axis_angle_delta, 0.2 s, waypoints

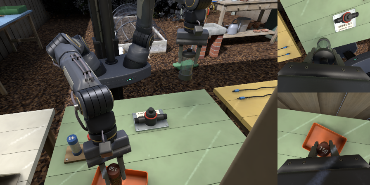R 772 -181 109, 39 1 -92, 3 -100 0, 33. L 499 218 260, 0 0 -100, -55 -84 0, 52. Base. Camera 1003 -191 559, -75 28 -60, 37 93 -2

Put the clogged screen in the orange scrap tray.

right position: 0.0 0.0 -0.6; gripper: 2.9
left position: 0.0 0.0 0.0; gripper: 4.2
base: 0.0 0.0 0.0
